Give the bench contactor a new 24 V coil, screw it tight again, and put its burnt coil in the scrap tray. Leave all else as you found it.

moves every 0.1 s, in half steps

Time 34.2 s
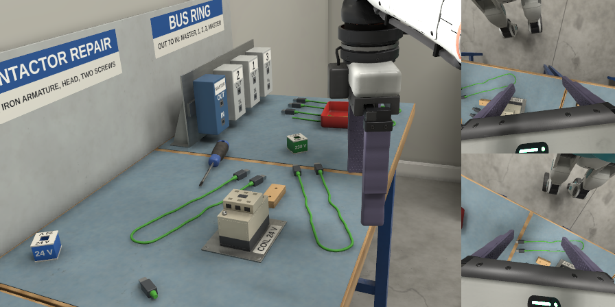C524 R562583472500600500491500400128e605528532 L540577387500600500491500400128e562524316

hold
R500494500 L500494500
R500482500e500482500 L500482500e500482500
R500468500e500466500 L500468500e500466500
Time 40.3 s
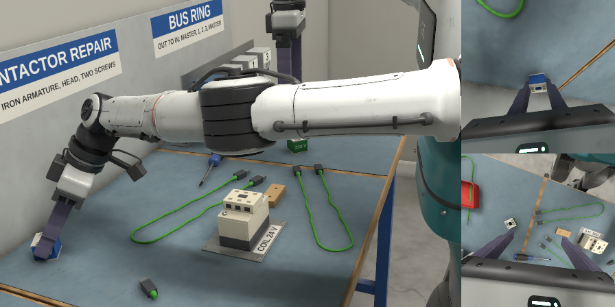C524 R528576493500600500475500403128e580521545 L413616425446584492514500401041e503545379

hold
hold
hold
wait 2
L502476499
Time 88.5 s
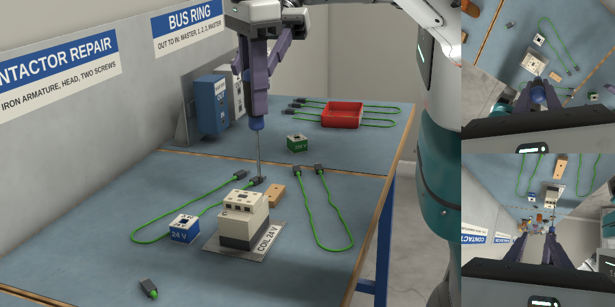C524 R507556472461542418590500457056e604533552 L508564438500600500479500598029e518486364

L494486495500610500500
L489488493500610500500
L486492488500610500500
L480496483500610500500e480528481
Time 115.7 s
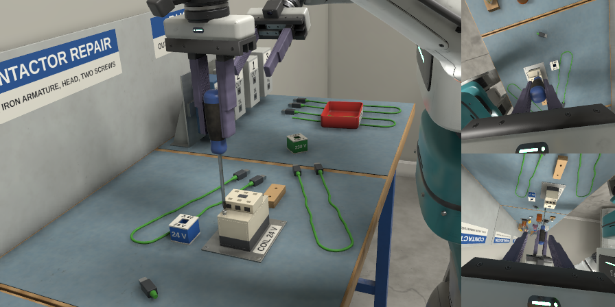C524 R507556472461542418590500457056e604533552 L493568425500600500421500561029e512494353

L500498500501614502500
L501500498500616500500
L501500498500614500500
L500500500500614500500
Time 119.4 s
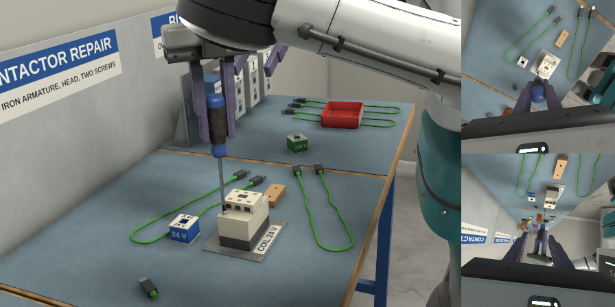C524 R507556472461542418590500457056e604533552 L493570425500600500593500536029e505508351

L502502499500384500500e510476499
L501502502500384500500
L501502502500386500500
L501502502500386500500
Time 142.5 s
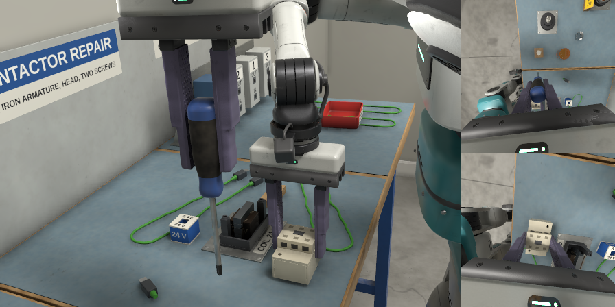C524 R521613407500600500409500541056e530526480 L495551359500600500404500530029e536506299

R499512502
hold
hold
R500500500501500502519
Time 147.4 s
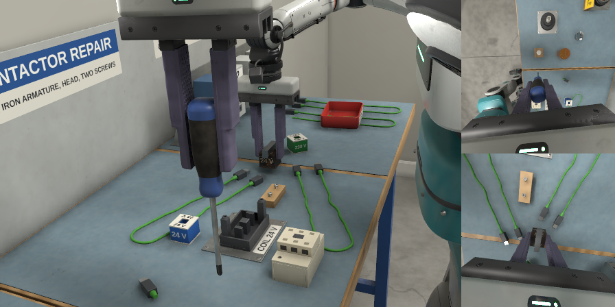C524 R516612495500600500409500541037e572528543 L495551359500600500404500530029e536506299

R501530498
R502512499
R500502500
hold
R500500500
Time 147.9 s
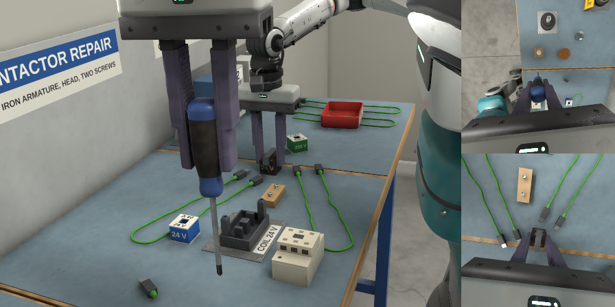C524 R516615495500600500409500541037e571530543 L495551359500600500404500530029e536506299

R500502500500500500519
hold
hold
hold
R500496500
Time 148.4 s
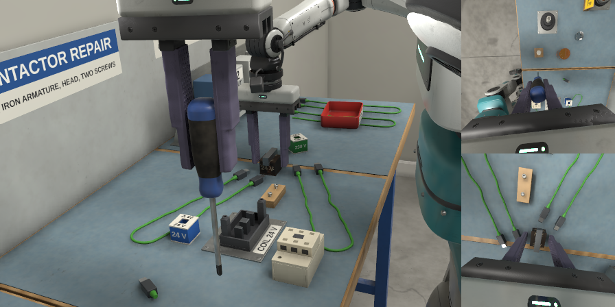C524 R515615495500600500409500541056e571530543 L495551359500600500404500530029e536506299

R500478500
R499456498500500500506
R496430495
R491416484
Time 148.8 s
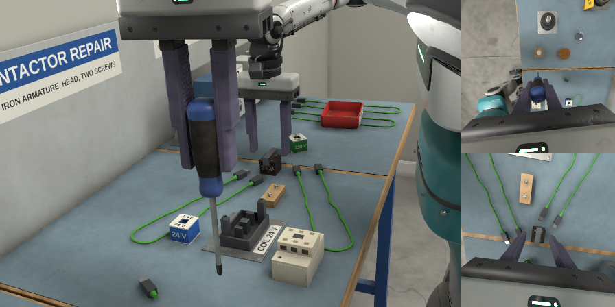C524 R515606495500600500409500541062e572527543 L495551359500600500404500530029e536506299

R471436454e463468474
R450470425e428474451
R438492408e413484435
R437500402e415494428
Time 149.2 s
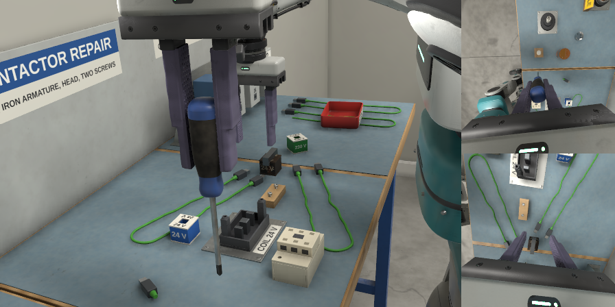C524 R506597481500600501409500541062e558521533 L495551359500600500404500530029e536506299

R437500402e422498422
R437500402499498502500e429502417
R437500404e435502411
R435500405
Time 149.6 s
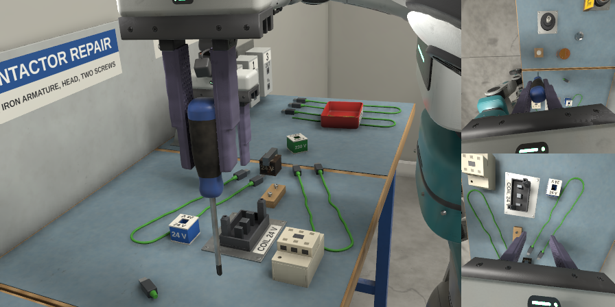C524 R492597459501600501408500540062e542521514 L495551359500600500404500530029e536506299

R435500403
R437502404
R442506413
R451514427
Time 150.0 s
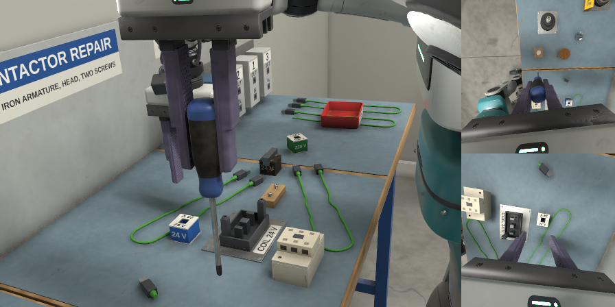C524 R479597439501600500408501540062e532524491 L495551359500600500404500530029e536506299

R468524456
R485530484
R493520498
hold
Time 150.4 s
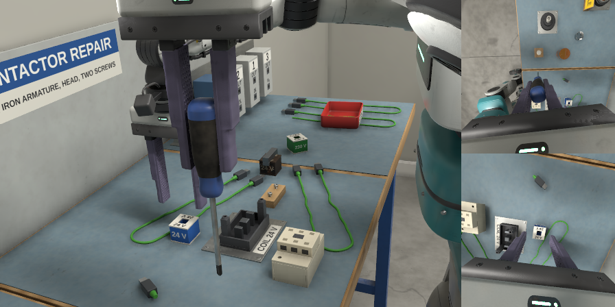C524 R474602432500600500408500540062e530528483 L495551359500600500405500530029e536506299

hold
hold
R499514502
R499530502
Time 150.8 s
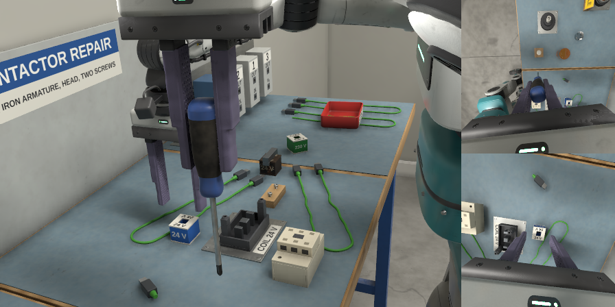C524 R474604433500600500408500540062e530529483 L495551359500600500404500530029e536506299

R498544501
R498548501
R498542501
R498530501500500500460
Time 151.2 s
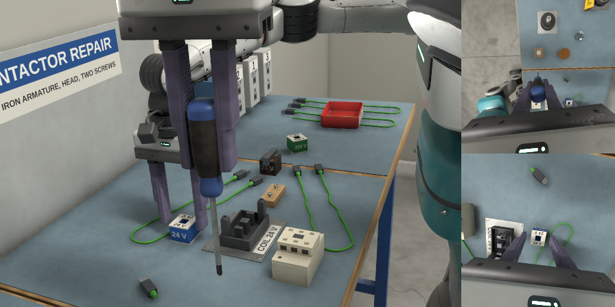C524 R474614433500600500408500540062e529534482 L495551359500600500404500530029e536506299

R500516500500500500460
R500504500500500500460
R500500500500500500460
R499500498500500500461
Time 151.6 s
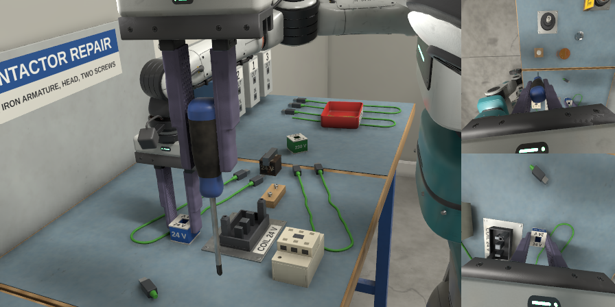C524 R474615433500600500408500540037e529535482 L495551359500600500404500530029e536506299

hold
hold
hold
R500474500
R502446499
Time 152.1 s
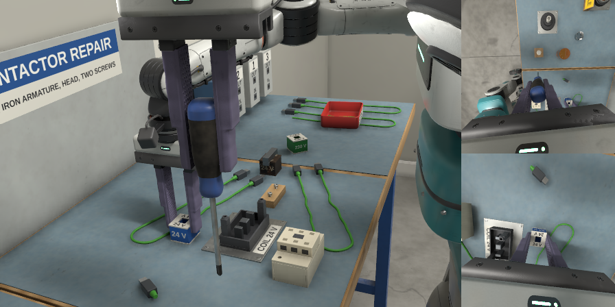C524 R474613433500600500408500540037e529534482 L495551359500600500404500530029e536506299

R509416501
R525408499
R562436498
R599476495e519462561
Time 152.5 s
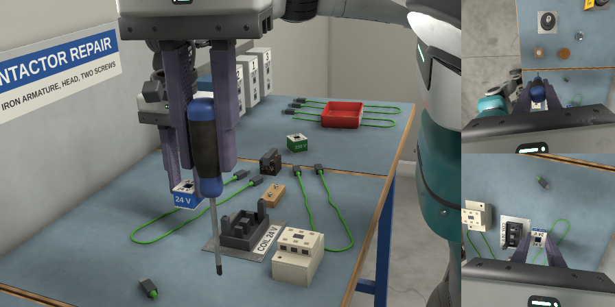C524 R480597432499600500408499540037e531524488 L495551359500600500404500530029e536506299

R610502496e518476557
R601516496e513490544
R564532497e505506524
R525544499e497518505
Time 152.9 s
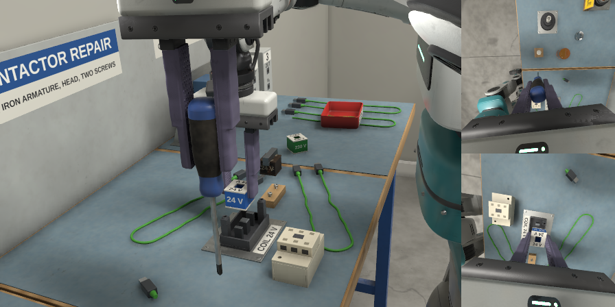C524 R500599431499600500408499540037e534521498 L495551359500600500405499530029e536506299

R504534499e498514501
hold
hold
hold
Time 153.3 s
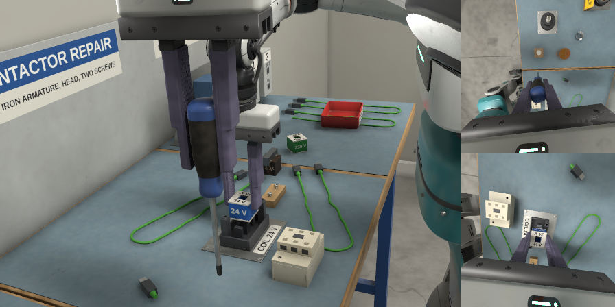C524 R501604431500600500408500540037e534523497 L495551359500600500404500530029e536506299

R500500500
R500504500
R501514502
R501522502
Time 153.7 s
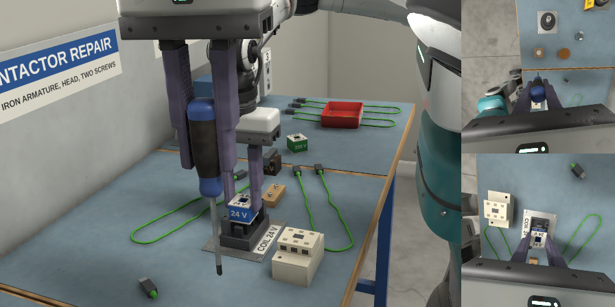C524 R501606431500600500408500540037e534523497 L495551359500600500404500530029e536506299

R500526500
R499528498
R500526500
R500524500
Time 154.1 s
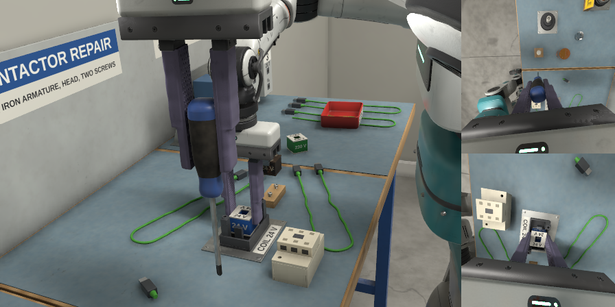C524 R501612431500600500408500540037e533527497 L495551359500600500404500530029e536506299

R502514499
hold
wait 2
R500502500500500500519
hold
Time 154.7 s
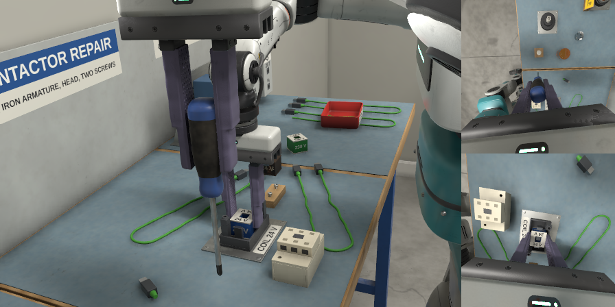C524 R501613431500600500408500540037e533528497 L495551359500600500404500530029e536506299

hold
hold
hold
hold
R500486500
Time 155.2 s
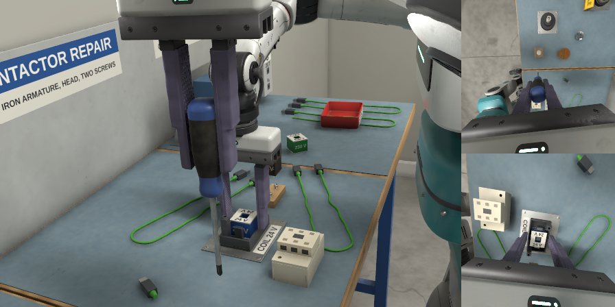C524 R501613431500600500408500540056e533528497 L495551359500600500404500530029e536506299

R498462501
R502442512498500501480
R509432535
R516444566
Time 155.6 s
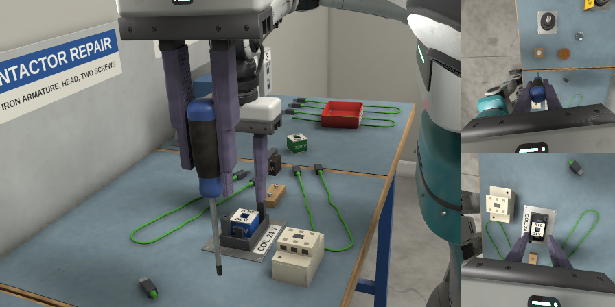C524 R502600436499600499408500540040e535522501 L495551359500600500404500530029e536506299

R524474599
R528496617
R527500623e565496595
R527500623
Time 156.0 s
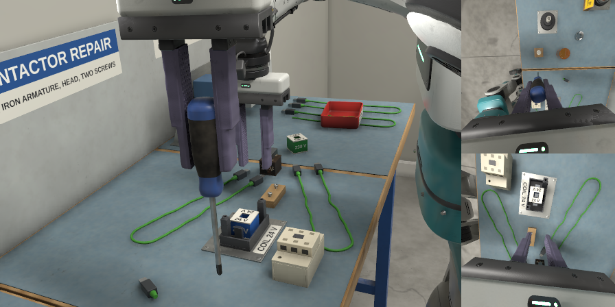C524 R508598462499600499408500540036e547520522 L495551359500600500404500530029e536506299

R529500623
R529502621501502498500
R528500617
R524502599
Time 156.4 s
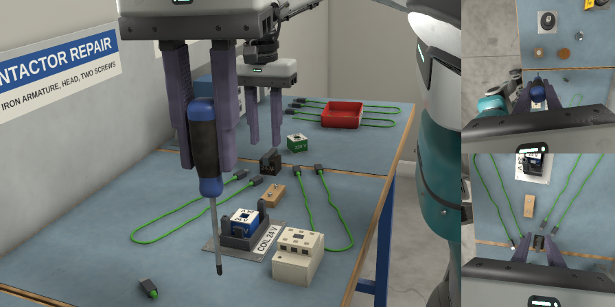C524 R514598488500600499409500541036e566523539 L495551359500600500404500530029e536506299

R518504572
R510504541
hold
hold
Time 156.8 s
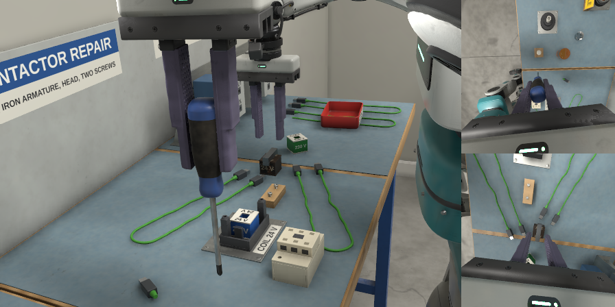C524 R516599495500600499409500541036e573525544 L495551359500600500404500530029e536506299

hold
Re499490498
hold
R500498500
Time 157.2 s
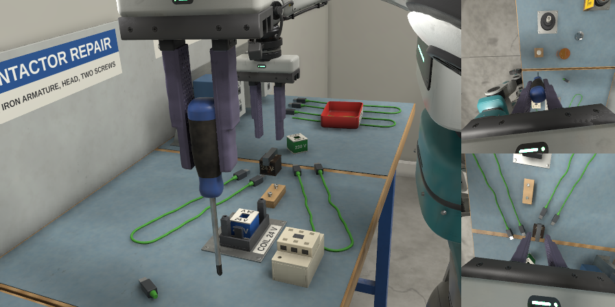C524 R516599495500600500409500541036e573523543 L495551359500600500404500530029e536506299

hold
hold
R500514500
R498530501
R500542500
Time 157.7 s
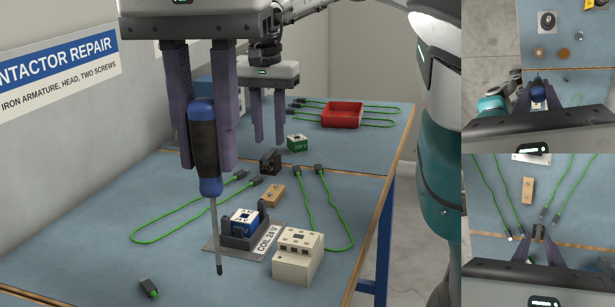C524 R516603495500600500409500541036e573525543 L495551359500600500404500530029e536506299

R500544500
R500538500
R500526500501500502464
R500512500
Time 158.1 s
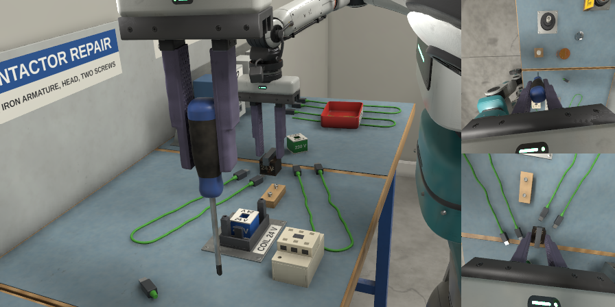C524 R516610495500600500409500541036e572528543 L495551359500600500404500530029e536506299

hold
R500500500
hold
hold
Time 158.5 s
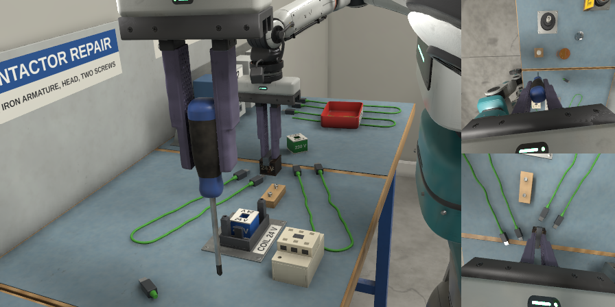C524 R516610495500600500409500541013e572528543 L495551359500600500404500530029e536506299

hold
hold
R500480500
R499458496
R495446476
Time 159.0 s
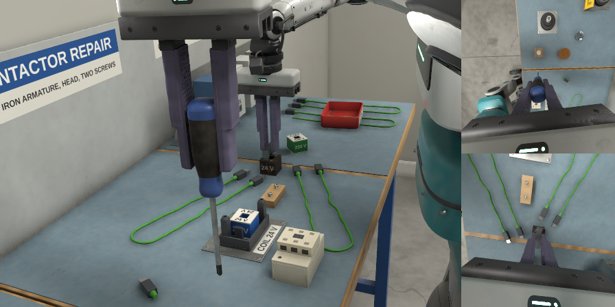C524 R515605494499600500409500541013e572526543 L495551359500600500404500530029e536506299

R490448453
R480466422e442472459
R475490399e424478444
R474500389
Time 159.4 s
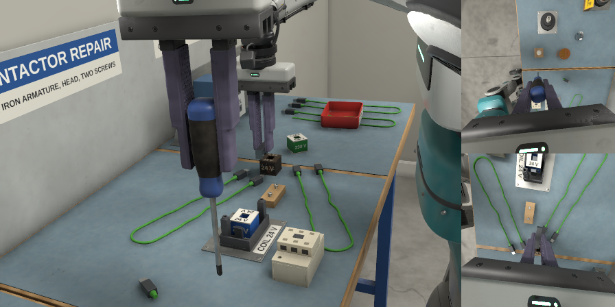C524 R511599476500600500409500541013e561521535 L495551359500600500404500530029e536506299

R474500387
R474498389
R474500389
R474500389
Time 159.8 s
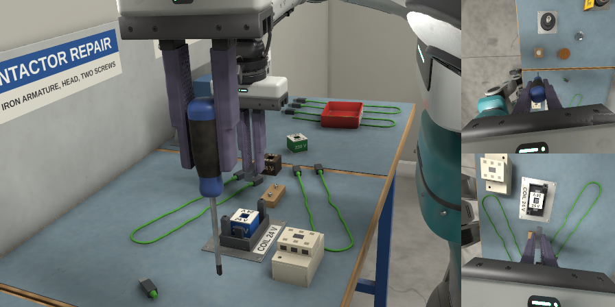C524 R505599452500600500409500541013e544521518 L495551359500600500404500530029e536506299

R475500391e446498406
R478506400e459498414
R481516418
R488528454
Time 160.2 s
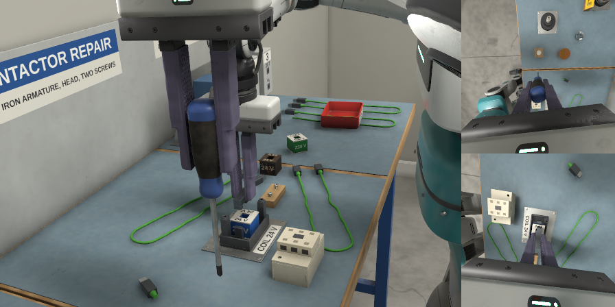C524 R501601432500600500409500541013e535521499 L495551358500600500404500530029e536506299

R496534487
R500524500
R501508502500500500500
hold
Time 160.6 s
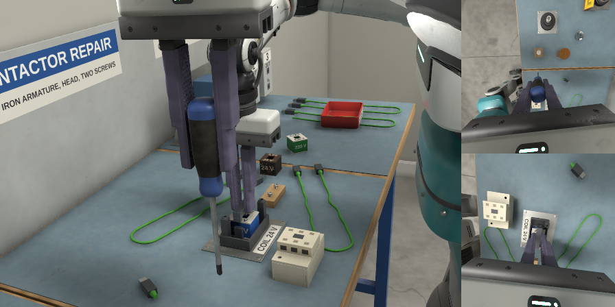C524 R500606431500600500409500541013e533524497 L495551359500600500404500530029e536506299

R501500502
hold
hold
R500500500
R502502499
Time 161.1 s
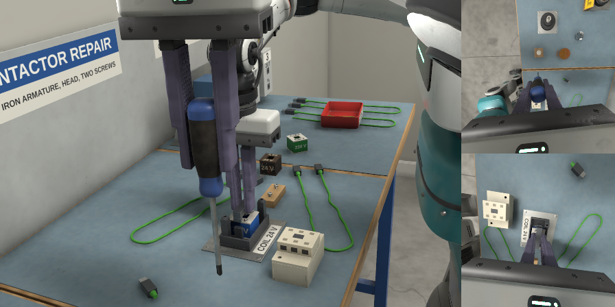C524 R500606431500600500409500541013e534524497 L495551359500600500404500530029e536506299

R502508499
R500510500
R500510500
R500510500
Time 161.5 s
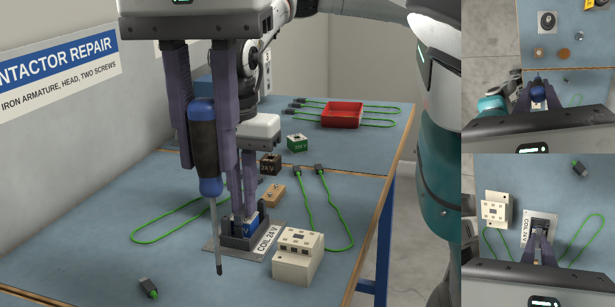C524 R501608431500600500409500541013e533525497 L495551359500600500404500530029e536506299

R500506500
hold
hold
R500502500500500500518
hold
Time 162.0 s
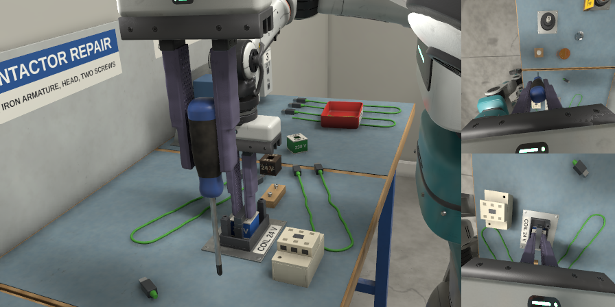C524 R501608431500600500409500541013e533525497 L495551359500600500404500530029e536506299

hold
hold
hold
hold
R500488500
